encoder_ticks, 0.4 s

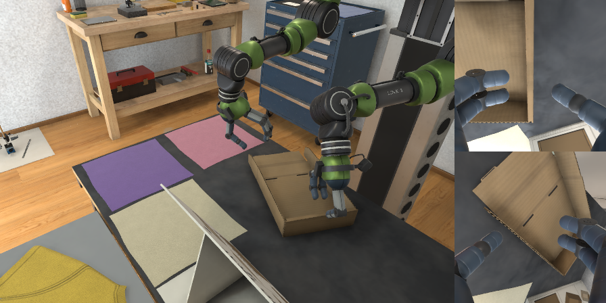R joints -10 13 74 -4 -85 -119, 487 -86 104, -38 45 -81, -51 63 59, 65, tips 0 -41 141, 12 42 144, -12 40 142. L joints -14 1 84 -40 -79 -95, 486 195 79, 1 -1 -100, 41 91 0, 45, tips 0 32 129, 12 -30 131, -12 -30 131. Torso joints 820. Base. Camera 962 540 617, -43 -70 -58, -86 51 1
1936,2196,2886,2005,1078,690,65,0,-41,141,12,42,144,-12,40,142,1894,2062,3006,1594,1147,970,45,0,32,129,12,-30,131,-12,-30,131,820,0,0,2048

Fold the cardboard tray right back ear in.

1912,2216,2851,2015,1101,555,53,0,-34,134,12,35,137,-12,34,135,1885,2007,3081,1632,1261,839,56,0,37,135,12,-36,136,-12,-36,136,820,0,0,2048
